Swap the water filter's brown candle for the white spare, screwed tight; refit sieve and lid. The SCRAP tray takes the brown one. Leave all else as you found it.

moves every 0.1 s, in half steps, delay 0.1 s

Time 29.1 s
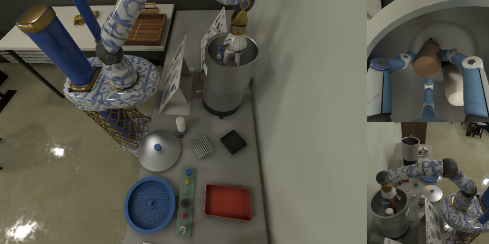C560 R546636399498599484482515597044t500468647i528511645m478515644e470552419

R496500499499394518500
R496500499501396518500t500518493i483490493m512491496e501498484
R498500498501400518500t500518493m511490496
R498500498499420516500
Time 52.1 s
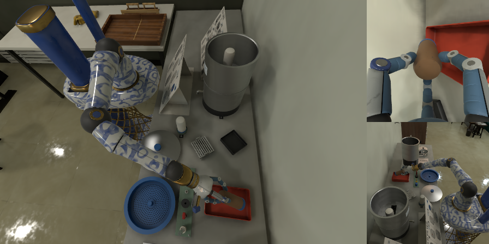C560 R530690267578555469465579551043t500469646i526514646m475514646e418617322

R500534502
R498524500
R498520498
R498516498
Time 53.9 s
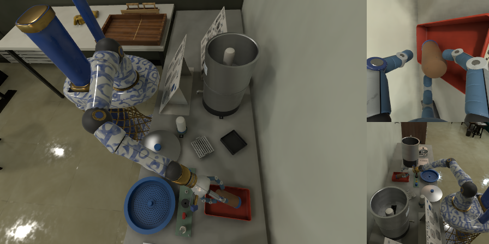C560 R527695268577556469464578551059t500462646i533518647m468518647e419615322

R464448561510500525500i511507500
R461462584511498527500t500493500i504503500
R460472600513500528500i500500501m497502500
R455480609513500528500
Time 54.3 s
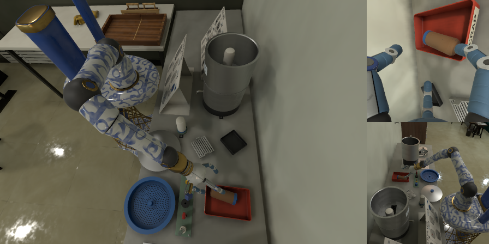C560 R519683280565571473451567557101t500442646i552530646m450528647e424585327

R456482611513500528500
R456484611513500528500
R457484609513498528500e495444543
R456484611513498528500e486452539
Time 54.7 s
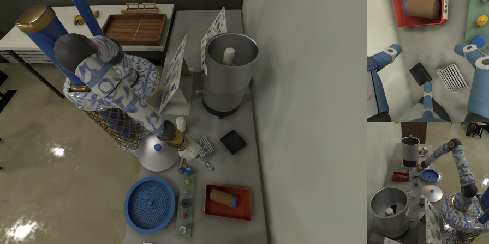C560 R508678303550584479441551563102t500441647i551529647m449529647e431563341

R456484611513498528500e486458537
R458484611513500528500e488462537
R457484609513500528500e492468534
R457484607513498528500e493470532
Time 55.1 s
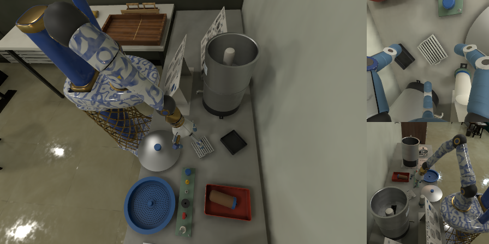C560 R497674327532594486433533567102t500441646i551529647m449529647e429552351

R458484602513498526500e497474529
R461488596512500524500e500480526
R469498580510500523500e508494513
R479512558510498521500e518508497
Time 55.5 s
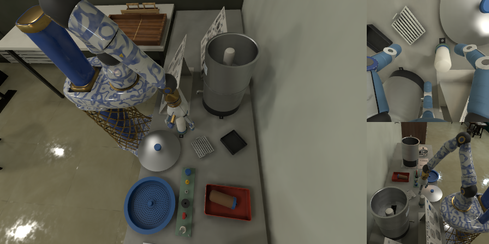C560 R487671349514599494429514569102t500441646i551529647m449529647e429545359

R488528535509498517500e527520481
R495534517506500513500
R499524506
hold
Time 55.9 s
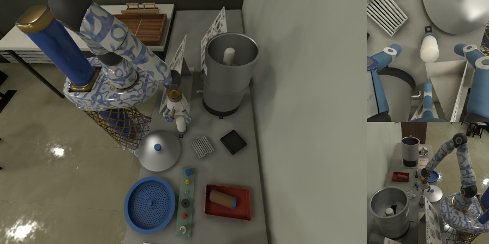C560 R484676358501600499428501569102t500441646i551529647m449529647e434548357

hold
hold
R499516504t500504500i498499500m502499500
R499532506502500502500t500510500i493496500m507496500
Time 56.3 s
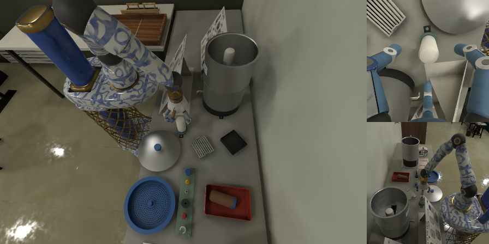C560 R484677358500600499428501569102t500441646i551529647m449529647e435549356

R499542506t500513500i490495500m510494500
R499544504t500509500i490495500m510494500
R499540504t500505500i490494500m510494500
R500534502t500506500i490494500m510494500
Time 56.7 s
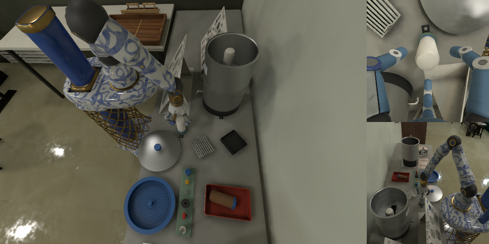C560 R484685360499600501428499569081t500453647i543525647m458524647e441554354

R500520500t500511500i490494500m511494500
R500506500t500512500i489494500m511494500
Rt500512500i489494500m511494500
Rt500512500i490494500m509495500
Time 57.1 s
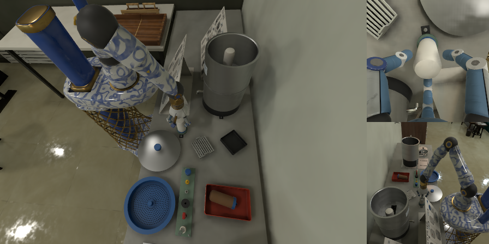C560 R484690360500600500428499569056t500463647i531518647m470517647e445556353

Rt500505500i495497500m505497500
Rt500503498i494496497m506497497
R498496500t500510496i485491493m515491493
R498478500t500520491i474485486m525485486
